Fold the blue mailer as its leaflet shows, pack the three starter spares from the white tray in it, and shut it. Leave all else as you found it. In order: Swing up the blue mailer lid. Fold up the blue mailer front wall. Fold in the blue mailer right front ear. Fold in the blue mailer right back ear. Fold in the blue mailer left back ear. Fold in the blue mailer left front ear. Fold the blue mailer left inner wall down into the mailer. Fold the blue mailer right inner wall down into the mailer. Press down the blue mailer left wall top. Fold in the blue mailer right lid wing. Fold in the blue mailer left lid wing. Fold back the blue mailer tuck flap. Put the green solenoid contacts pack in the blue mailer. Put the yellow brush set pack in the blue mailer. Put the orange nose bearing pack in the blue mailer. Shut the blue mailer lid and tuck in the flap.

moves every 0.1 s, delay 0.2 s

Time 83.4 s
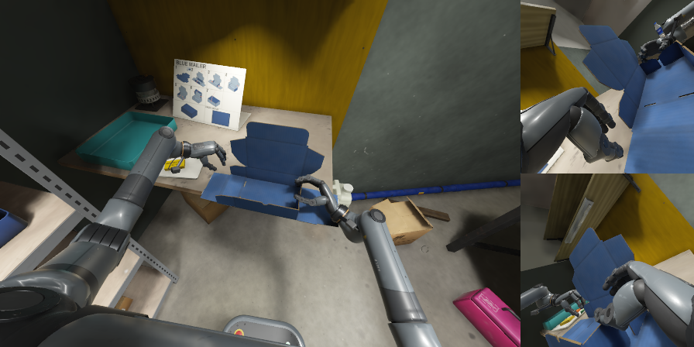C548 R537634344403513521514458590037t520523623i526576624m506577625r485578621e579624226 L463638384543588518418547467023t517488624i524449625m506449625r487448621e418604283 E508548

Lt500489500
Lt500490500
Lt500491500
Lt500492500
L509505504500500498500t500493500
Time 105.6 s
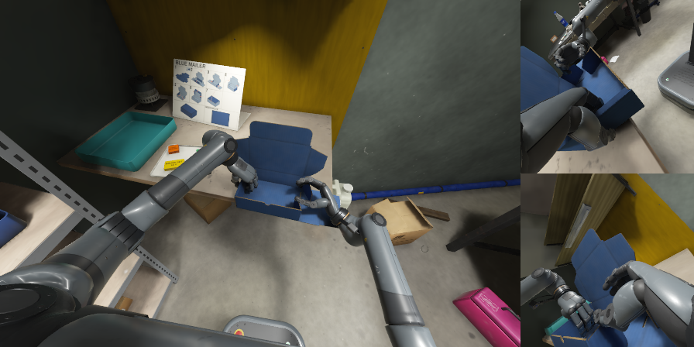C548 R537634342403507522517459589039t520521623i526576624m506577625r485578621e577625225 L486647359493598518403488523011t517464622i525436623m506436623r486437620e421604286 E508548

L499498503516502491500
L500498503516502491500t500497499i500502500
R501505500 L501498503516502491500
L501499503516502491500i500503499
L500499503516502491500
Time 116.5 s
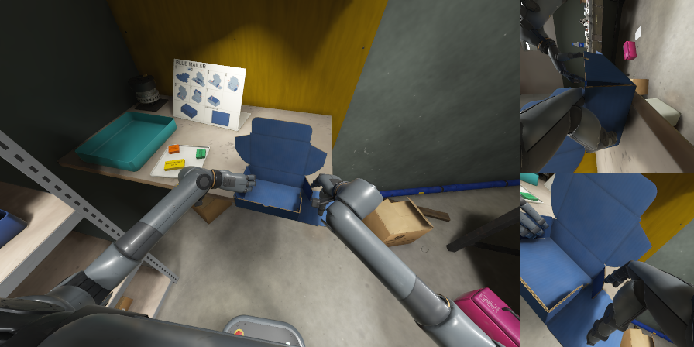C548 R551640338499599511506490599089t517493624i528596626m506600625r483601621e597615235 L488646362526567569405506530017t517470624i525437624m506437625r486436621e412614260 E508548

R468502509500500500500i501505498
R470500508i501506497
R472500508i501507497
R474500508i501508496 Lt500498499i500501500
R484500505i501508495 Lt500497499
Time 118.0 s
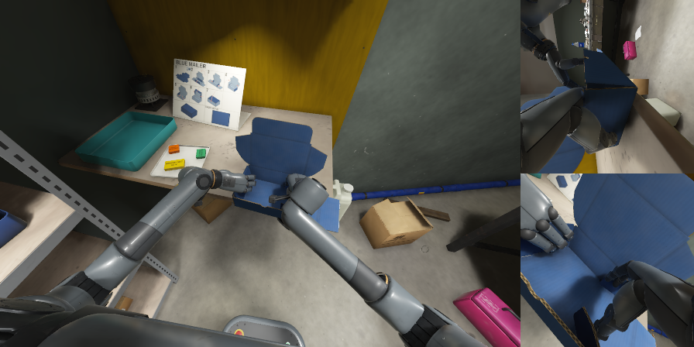C548 R531642344500599510507490599091t517493624i529600624m506601624r483601621e584619246 L488646362526567570405506530017t516470623i525436625m506437625r486436621e412614260 E508548

R512499494500502500500 L500500503500502500500t501497500m500502500r500502500
R525499489e517498484 L499500505500504500500t501499500i500501500m500505500r500505500
R529498488e521495482 L498500506501504500500t500501500
R528495490500498500500t499500500e521494483 L499500506500504500500t500499500m500501500r501506500
R526492492500494500500m500499500 L499501505t501487497i499507498m500501499
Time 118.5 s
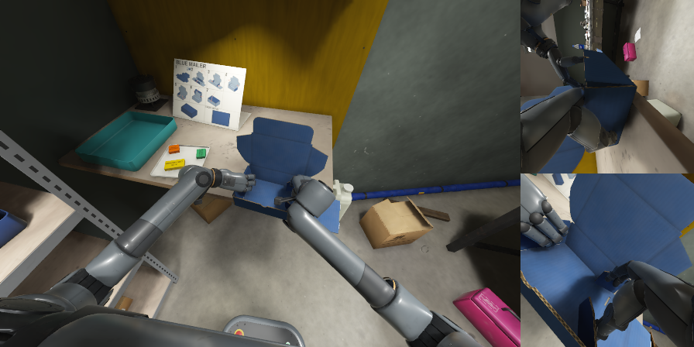C548 R540642340501599510508490599092t518493624i528600624m506602624r483601621e590618241 L487646364529567569406506534016t517470624i525436625m506439625r486440621e412613263 E508548

R524488493500491500500 Lt502476492i499512496m500504497
R522483494499488500500 L499502500t503470488i499516494m500507496r500505498
R519480494500486500500 Lt503475490i499512496m500507497r501507497
R511487496500491500500 Lm500507498r501509496
L500502500t504477490m500506498r501508497
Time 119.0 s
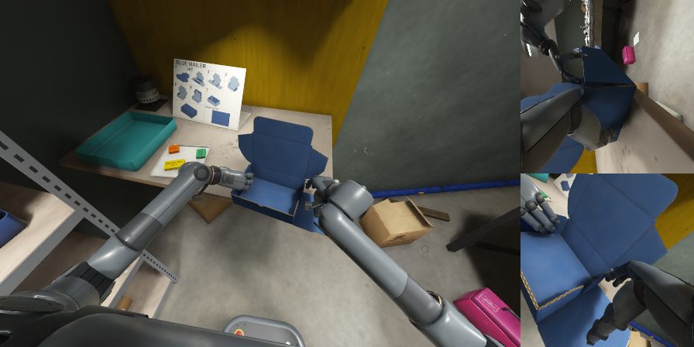C548 R552634336498599510489490599091t517493624i529600624m506601624r483601621e603611234 L487646365531567568407506536004t516463622i524443623m506442623r486441621e412612264 E508548

hold
R499500501
hold
hold
L500502500501494500500
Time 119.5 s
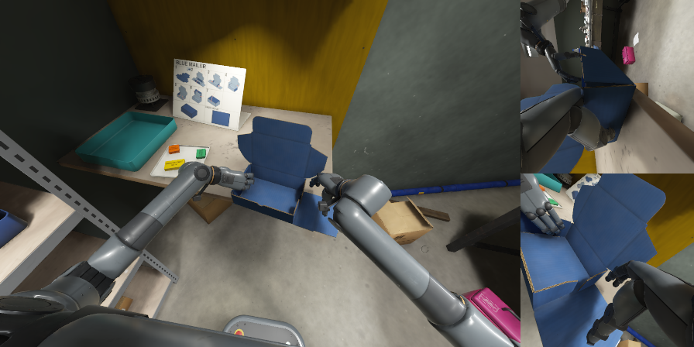C548 R553633336498599510487490599091t517493624i529600624m506601624r483601621e604611234 L487646365531567567407506536004t516463622i524443623m506442623r486442621e413612265 E508548

L500502500501489500500
L501503500500492499500
L501505500500497499500
L500508500
L500510500
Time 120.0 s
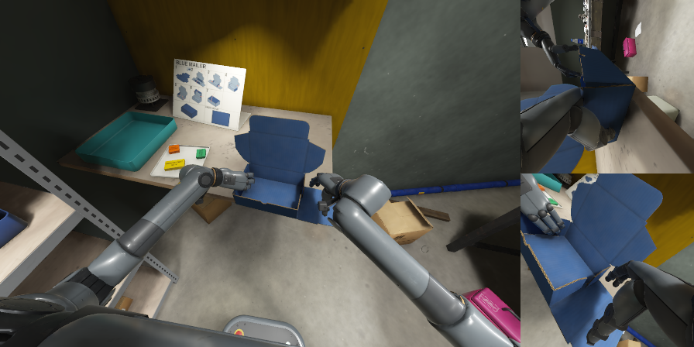C548 R553633336498599510487490599091t517493624i529600624m506601624r483601621e604611234 L487646366524567570404506527004t516463622i524443623m506442623r486442621e413614262 E508548

L500512500
L500514500i499510496r500505498
L500516500
L500517500
hold
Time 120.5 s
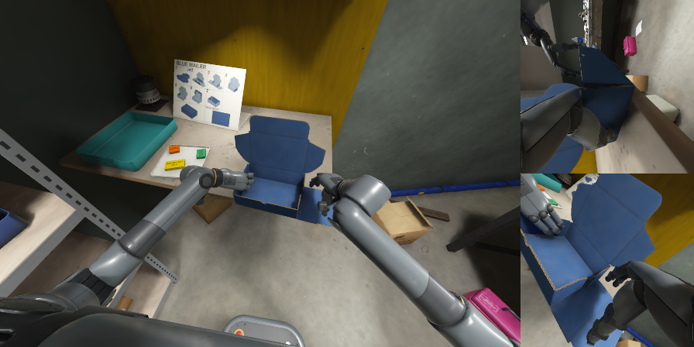C548 R553633336498599510487490599091t517493624i529600624m506601624r483601621e604611235 L487647366523567571404506526004t515463622i524444623m506442623r486442621e414614263 E508548

L499517501
hold
hold
L500518501
L500519501
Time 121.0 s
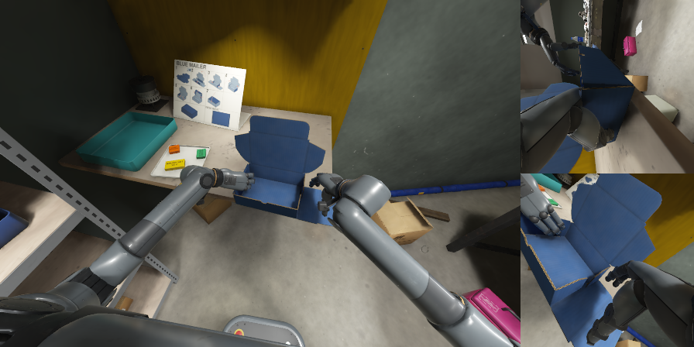C548 R553633336498599510487490599091t517493624i529600624m506601624r483601621e604611235 L487647366523568570404506526004t514463622i524444623m506442623r486442621e414614263 E508548

L500520501
L500521501
hold
L499521501
hold
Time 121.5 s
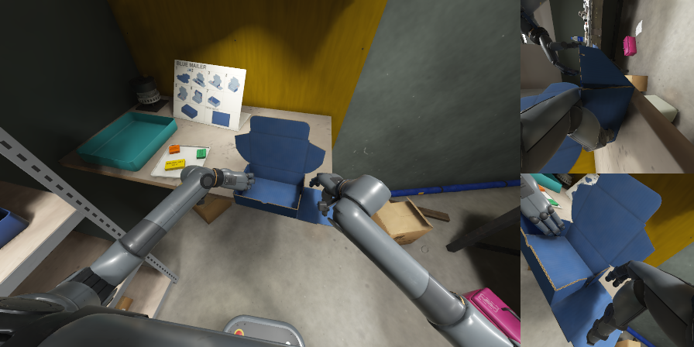C548 R553633336498599510487490599091t517493624i529600624m506601624r483601621e604611235 L487647367523568570404506526004t514463622i524444623m506442623r486442621e414614264 E508548

hold
hold
L500503504500500500500
hold
L500504503
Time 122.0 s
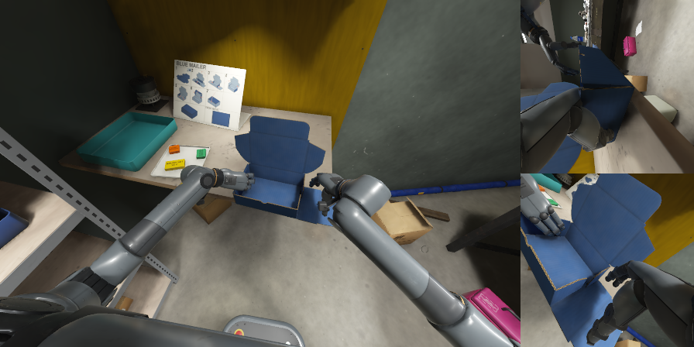C548 R553633336498599510487490599091t517493624i529600624m506601624r483601621e604611234 L487647366521570568403505525004t514463622i524444623m506442623r486442621e414614263 E508548

hold
hold
hold
L500500501500500500500
hold
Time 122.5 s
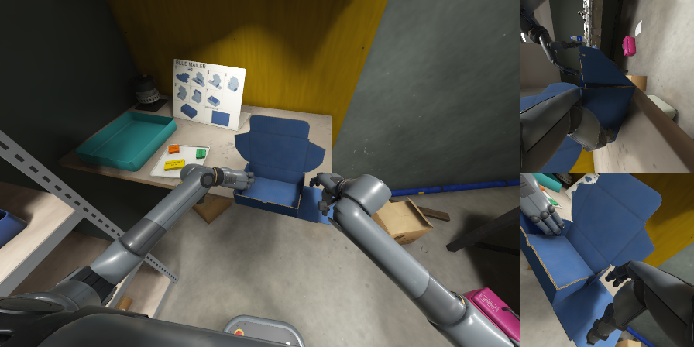C548 R553633336498599510487490599091t517493624i529600624m506601624r483601621e604611234 L487647366522569569403505526004t514463622i524443623m506442623r486442621e414614263 E508548

L500501500
hold
L500500500500500500500
R500500500 Lt504476490i499511495r500504498
hold
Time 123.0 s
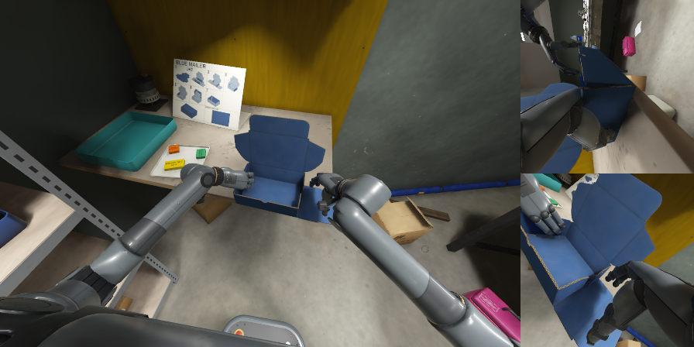C548 R553633336498600510487490599091t517493624i529600624m506601624r483601621e604611234 L487647366521569569403504525004t515463622i524443623m506442623r486442621e414614263 E508548

hold
hold
L500506499501500499500t502488496i500506498m500503499r500502499
L500517498502501498500t501500500i500500501m500501500r500501500
L499522497502501498500t500501500i500499500m500499500r500499500
Lt501501500i500498500m500498500r500498500
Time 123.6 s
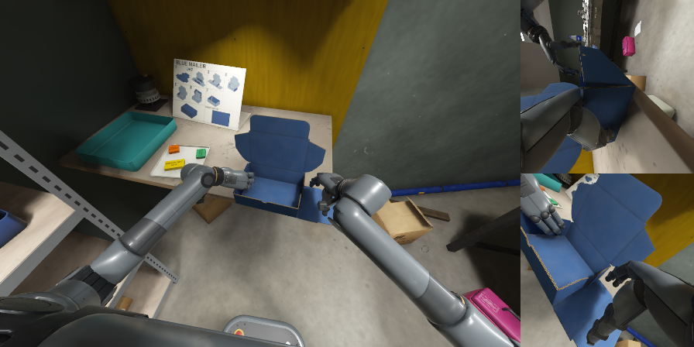C548 R553633336498599510487490599091t517493624i529600624m506601624r483601621e604611234 L487647367522568570403506526005t513464622i524443623m506442624r486442621e414614263 E508548

L498519499
hold
Lt501498499i500497501
L498519499
Lt501497499i500497501
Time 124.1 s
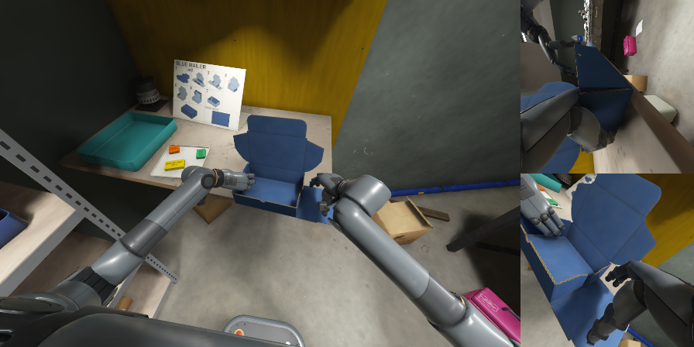C548 R553633336498599510487490599091t517493624i529600624m506601624r483601621e604611235 L487648367522568570403506525009t514467623i524443623m506440624r486440621e414614264 E508548

Li500496501
hold
hold
R499501499501492501500t500504500i499493500m500494500r501493500 L497512500502504499500t501504500i501488502m500494500r499493500
R499500496503485502500t500510500i499488500m500488500r501488500 L496505501502506499500t502506500i501485502m500493500
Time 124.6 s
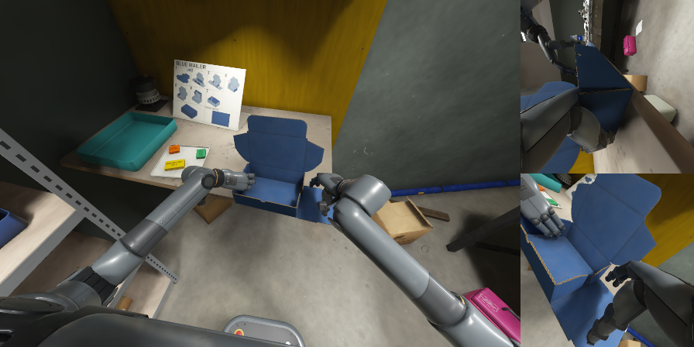C548 R553633336498599510487490599091t517493624i529600624m506601624r483601621e604611235 L487648367522568570403506525009t514467622i524443623m506440624r486440621e414614264 E508548

R499500494504482502500t500511499i499487500m500487500r501487500 L496499502503507499500t503508501i502483502m500494501
R500500492504482502500t500510499i499488500m500487500r501487500 L497492502501507499500t502505501i501483502m500497501r500497500
R500499492503482502500t500510499i499489500m500488500r501488500 L498488501494504502500i501486502
R500499492503482502500t500506500i499495500m500495500r500495500 L498488499488500506500i500500501
R500500492504482503500t500506500i500496500m500495500r500496500 L499492498485499508500i499508500m500499500
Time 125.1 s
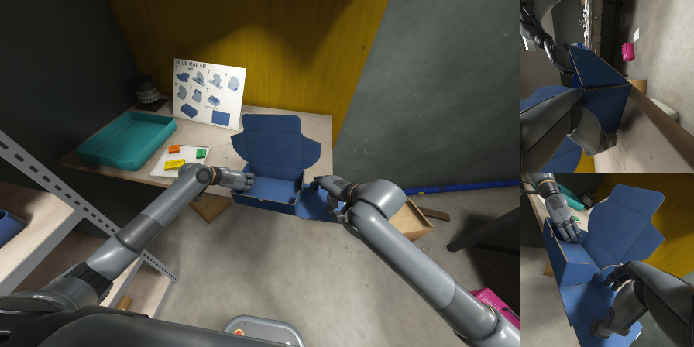C548 R553632332492599515460483590063t517506623i527585625m506586624r484585621e613603227 L486645366528569567406506533028t517474623i526425625m506433624r486433621e411610266 E508548

R501500491503483503500t500505500i500498500 L500496499484498509500i499510499
R501500492503483502500t500502500m500499500 L500497499484498510500
R500500492504482502500t500511500i499493500m500497500 L501497499484498511500
R500500492503482503500t500501500i500499500m500500501 L501498499484498511500
R500500492503484503500t500509500i500495500m500497500 L501498499485498510500
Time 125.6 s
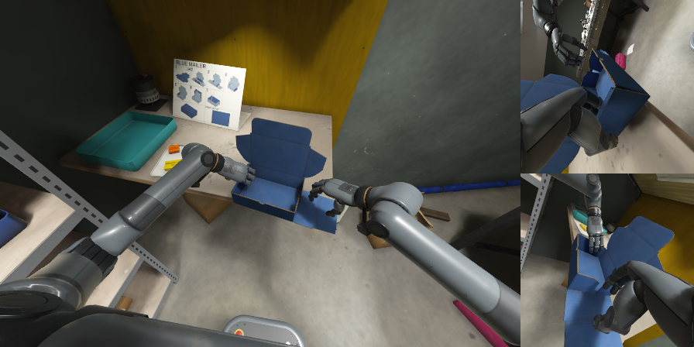C548 R553632327482597517433476570050t517513623i526579625m506579624r484579621e622591226 L485643364513589544405499530025t517474623i525432624m506432624r486432621e413604279 E508548

R503503491506490505500t499497500i500503500m500501500 L501498499485498510500
R505507489508497509500 L501498499484498511500
R508510488510503511500m500501500 L502498498484498511500
R509511488511506512500t500498500 L502498498486498509500
R509512488511507513500 L501499499491499506500
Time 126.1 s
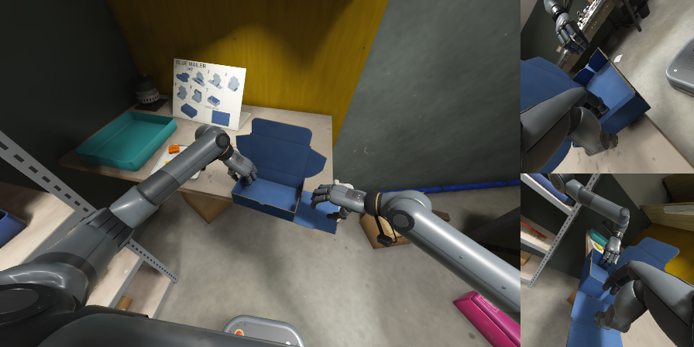C548 R554634322467591527427458553046t517516623i526578625m506579625r485579621e624587218 L485642363490599512405487528025t517474623i525432624m506432624r486432621e422597292 E508548

R509512489511508513500 L500500500
R509512489511508513500
R508512489511507512500
R508512489511507512500
R508511490510507511500
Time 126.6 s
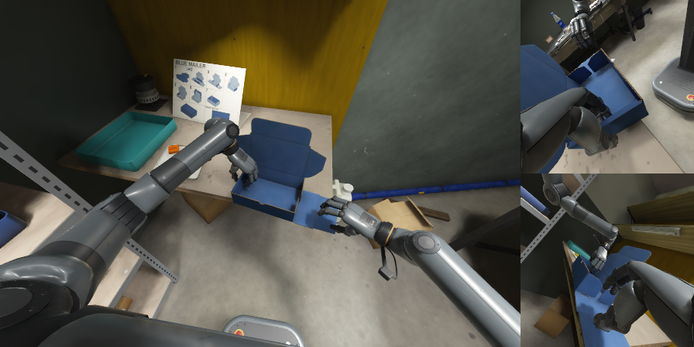C548 R559639317453574548446433552047t517515623i526578625m506579625r485579621e608603197 L485642362485599504405484528025t517474623i525432624m506432624r486432621e425595295 E508548

R505508494507504507500
hold
R500500501
hold
hold
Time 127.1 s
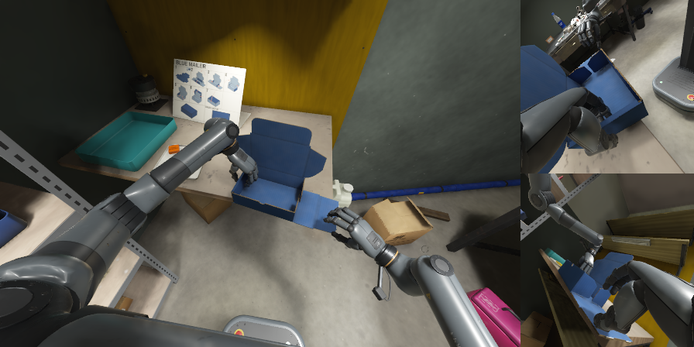C548 R561643314449561560460421546047t517515623i526578625m506579625r485579621e594610191 L485642362485599504405484528025t517474623i525432624m506432624r486432621e425595295 E508548

hold
L500500499
L500500499
hold
hold
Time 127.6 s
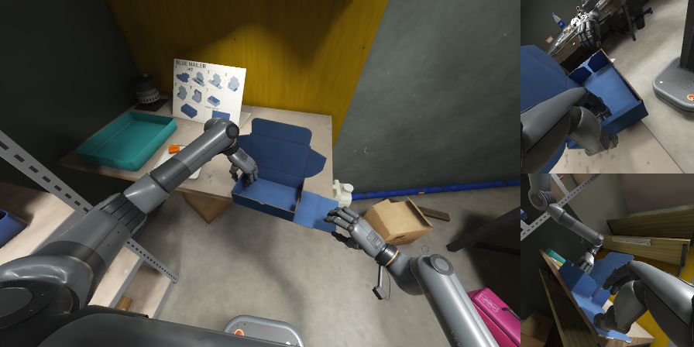C548 R561643314449561560460421546047t517515623i526578625m506579625r485579621e595610191 L485642362485599504405484528025t517474623i525432624m506432624r486432621e425595295 E508548

Re495503499
Re484509499
Re475513499
Re471514500
R500500500e470514502
Re476511503
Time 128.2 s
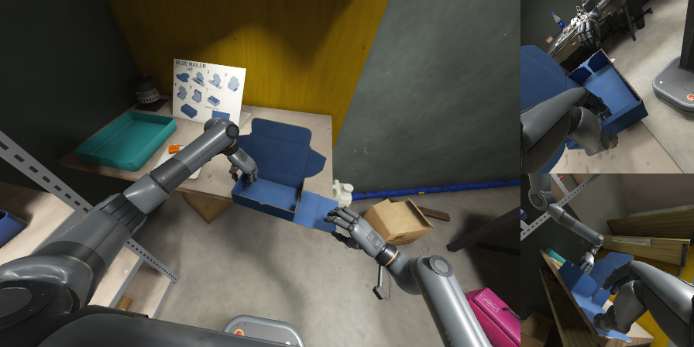C548 R561643314449561560460421546047t517515623i526578625m506579625r485579621e585615191 L485642362485599504405484528025t517474623i525432624m506432624r486432621e425595295 E508548

hold
hold
R494518496502503502500 L500499499500501500500t500499500i500501500m500502500r500502500
R489533496504506504500 L500500499500503500500t500497500i500504500m500505500r500505500
R496524512503505502500 L500500500500504500500
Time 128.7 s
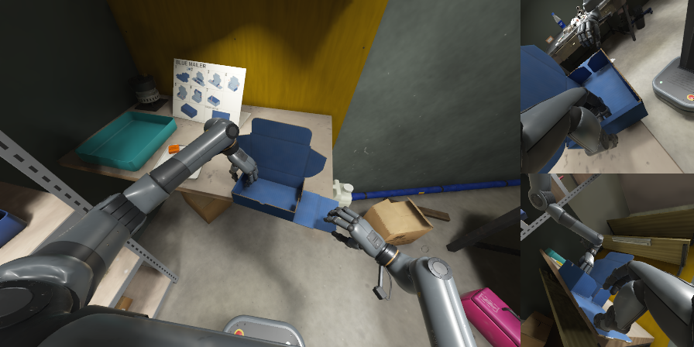C548 R561643314449561561460421546047t517515623i526578625m506579625r485579621e576619191 L485642362485599504405484528025t517474623i525432624m506432624r486432621e424595295 E508548

R505505529 L500500500500504500500t500496500i500504500m500505500r500505500
R506486524 L501500501500503500500t500497500i500504500m500505500r500505500
R502472509 L501501500500503500500t500497500i500504500m500505500r500505500
R496466500500499500500 L500501498t500497500i500504500m500505500r500505500
R491465500500498500500 L499501498t500497500i500504500m500505500r500505500
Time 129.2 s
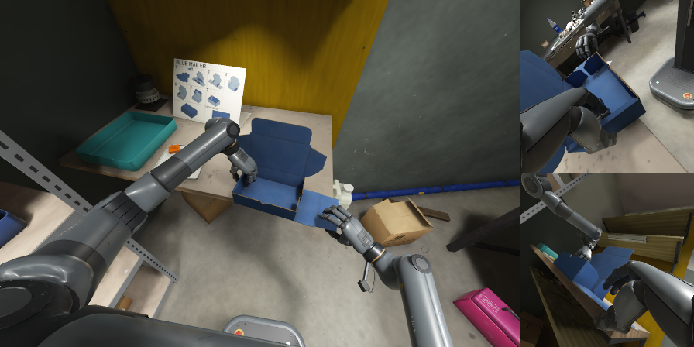C548 R560647321450557565465418545047t517515623i526578625m506579625r485579621e575621197 L485642362485599505407484534015t517470623i525438624m506440625r486439621e425594295 E508548

R488467504500496500500 L499503500t500496500i500504500m500505500r500505500
R486470508499494500500 L500504501t500501500i500504500m500500499r500505500
R482473511499493499500 L500503501t500499500i500501500m500501500r500504500
R479475511499493498500 Lt501489497i500505498m500503498
R476477511498493498500 Lt502478492i499510495m500507497
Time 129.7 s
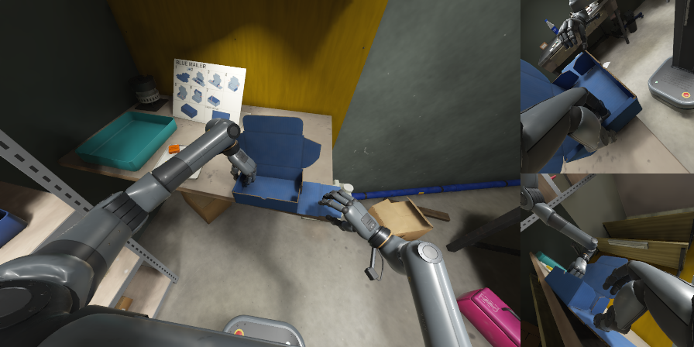C548 R553628325445559560460419543047t517515623i526578625m506579625r485579621e582620200 L485643362485599505408484535009t517469624i524443625m506444624r487447621e425595296 E508548

R473480511497494498500 Lt503471488i499514494m500508496
R472484512498495497500 Lt503474489r500505498
R471488513498496497500 Li499514494m500508496
R469492513497498497500 Li499515494r500506497
R472496511497499497500
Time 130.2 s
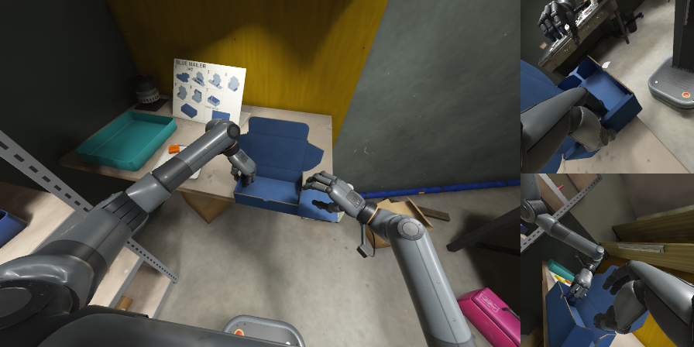C548 R538618331442564551452423542047t517515623i526578625m506579625r485579621e589620212 L485643362485599505408484535004t517465623i524443624m506445624r487448621e426595296 E508548

R497500502500500499500
R524504492502500501500
R536508487502500502500
R537511487501500502500
R534515490
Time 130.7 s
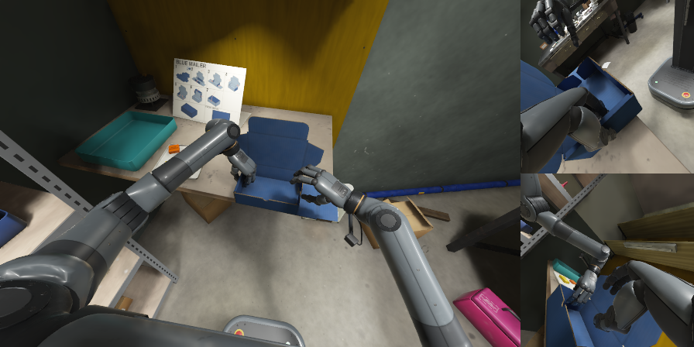C548 R538619332443565550450424542047t517515623i526578625m506579625r485579621e592619212 L485643362485599505408485535004t517465623i524444624m506446624r487449621e426595296 E508548

R533517491
R533513488499499499500
R534509485499498499500
R534506483499498498500
R532504483498498498500
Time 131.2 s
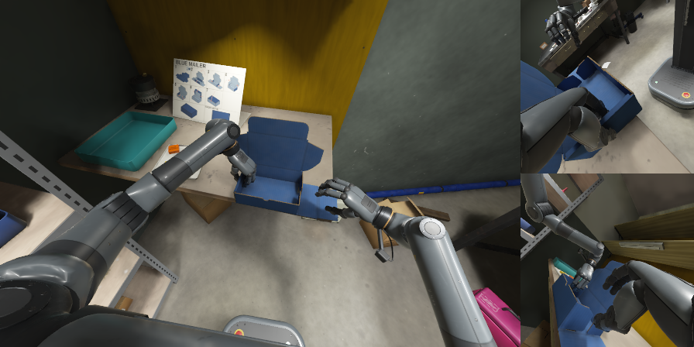C548 R559626324442565549450424542047t517515623i526578625m506579625r485579621e593617206 L485643362485599505408484535004t517465623i524444624m506446624r487449621e426595296 E508548

R519502490499498499500
hold
R500500501
hold
R499502499
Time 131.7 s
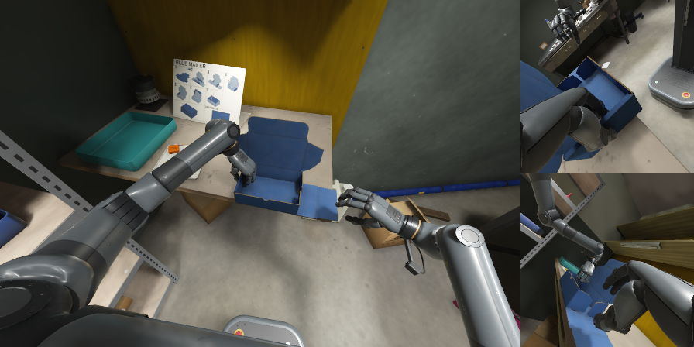C548 R568627320442566547448425541047t517515623i526578625m506579625r485579621e595615203 L485643362485599505408484535004t517465623i524443624m506446624r487449621e426595296 E508548

R494515493501504501500 L501500498500501500500
R488528487502507503500 L501500497500502500500
R485533485503508504500 L500499495500502500500
R487534487504508504500 L500499495500502500500m500507497r500503499
R493537495504507504500e474507494 L501499496
